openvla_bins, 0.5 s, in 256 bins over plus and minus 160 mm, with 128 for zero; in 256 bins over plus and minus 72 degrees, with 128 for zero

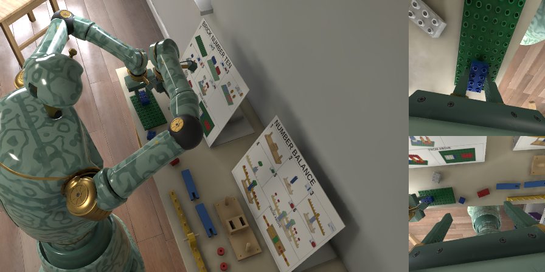R -113 -117 1450, 2 60 80, 51 68 -52, 110. L -249 -161 1794, 2 59 81, -92 34 -22, 31. Base. Camera 1374, -2 -60 -80

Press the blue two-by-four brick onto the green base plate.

128 128 128 128 128 128 255 128 133 134 128 128 128 0 128 128 128
